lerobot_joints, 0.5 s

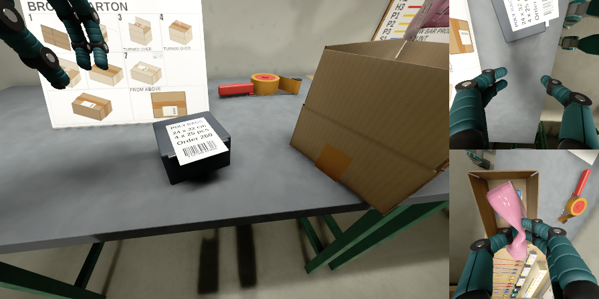R joints 120 94 -88 110 112 -88 21, 426 -323 341, 17 6 -98, 92 34 18, 0, tips 0 -15 144, 12 1 145, -12 2 145. L joints 104 61 -84 111 101 -81 71, 427 143 191, 1 0 -100, -100 -1 -1, 56, tips 0 37 146, 12 -36 146, -12 -36 147. Torso joints 474. Base. Head -7 40. Camera 192 -11 235, 76 -9 -65, -12 -99 0
{"right_j1.pos": 120.0, "right_j2.pos": 93.6, "right_j3.pos": -87.6, "right_j4.pos": 109.6, "right_j5.pos": 111.8, "right_j6.pos": -88.3, "right_j7.pos": 20.8, "right_grip.pos": 0, "right_thumb_x.pos": 0.0, "right_thumb_y.pos": -15.3, "right_thumb_z.pos": 144.4, "right_index_x.pos": 11.5, "right_index_y.pos": 1.5, "right_index_z.pos": 145.3, "right_middle_x.pos": -11.5, "right_middle_y.pos": 2.2, "right_middle_z.pos": 145.4, "left_j1.pos": 104.3, "left_j2.pos": 61.4, "left_j3.pos": -84.4, "left_j4.pos": 111.0, "left_j5.pos": 101.2, "left_j6.pos": -80.9, "left_j7.pos": 70.7, "left_grip.pos": 44, "left_thumb_x.pos": 0.0, "left_thumb_y.pos": 36.8, "left_thumb_z.pos": 145.6, "left_index_x.pos": 11.5, "left_index_y.pos": -35.7, "left_index_z.pos": 146.5, "left_middle_x.pos": -11.5, "left_middle_y.pos": -36.4, "left_middle_z.pos": 146.6, "t1.pos": 474.2, "forward.pos": 0.0, "left.pos": 0.0, "turn_left.pos": 0.0, "pan.pos": -7.1, "tilt.pos": 40.4}

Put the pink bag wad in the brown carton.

{"right_j1.pos": 120.0, "right_j2.pos": 93.4, "right_j3.pos": -87.6, "right_j4.pos": 109.6, "right_j5.pos": 111.8, "right_j6.pos": -88.4, "right_j7.pos": 21.0, "right_grip.pos": 0, "right_thumb_x.pos": 0.0, "right_thumb_y.pos": 9.0, "right_thumb_z.pos": 131.8, "right_index_x.pos": 11.5, "right_index_y.pos": -15.8, "right_index_z.pos": 135.9, "right_middle_x.pos": -11.5, "right_middle_y.pos": -15.6, "right_middle_z.pos": 135.6, "left_j1.pos": 104.2, "left_j2.pos": 61.5, "left_j3.pos": -84.4, "left_j4.pos": 111.0, "left_j5.pos": 101.2, "left_j6.pos": -80.9, "left_j7.pos": 70.6, "left_grip.pos": 44, "left_thumb_x.pos": 0.0, "left_thumb_y.pos": 37.0, "left_thumb_z.pos": 145.6, "left_index_x.pos": 11.5, "left_index_y.pos": -36.2, "left_index_z.pos": 146.5, "left_middle_x.pos": -11.5, "left_middle_y.pos": -36.0, "left_middle_z.pos": 146.5, "t1.pos": 474.2, "forward.pos": 0.0, "left.pos": -22.2, "turn_left.pos": 0.0, "pan.pos": -7.0, "tilt.pos": 40.3}
